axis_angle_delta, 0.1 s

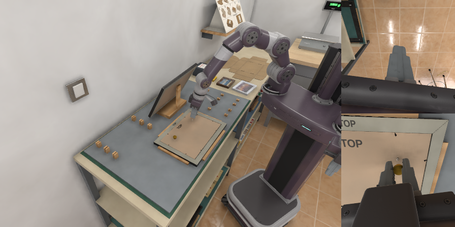R 464 -347 66, 9 -10 -99, -78 -63 -1, 17. L 313 256 180, -1 -1 -100, -26 97 0, 0. Base. Camera 1001 355 758, -38 -69 -62, -88 48 0

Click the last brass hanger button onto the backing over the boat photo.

right position: 0.1 -0.1 -0.5; gripper: 0.0
left position: 0.0 0.0 0.0; gripper: 0.0
base: 0.0 0.0 0.0
